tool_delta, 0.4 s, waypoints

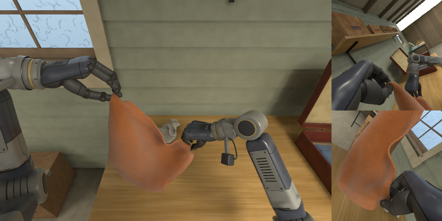R 87 470 349, -12 98 18, -91 -18 38, 0, tips 15 38 125, 21 50 125, 4 52 127, -13 47 122, -28 48 109. L -127 212 302, 62 78 12, -73 63 -26, 0, tips 19 -46 121, 20 -62 126, 4 -55 124, -12 -53 122, -27 -55 109. Base. Head 0 40. Camera 1527, 0 65 76, 100 0 0

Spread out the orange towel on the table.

R488480482494495520500t504532484i499484492m501487493r500501500l500500500 L485521507498486482500t499481491i500519493m501504497r500499500l500500500 B500500500
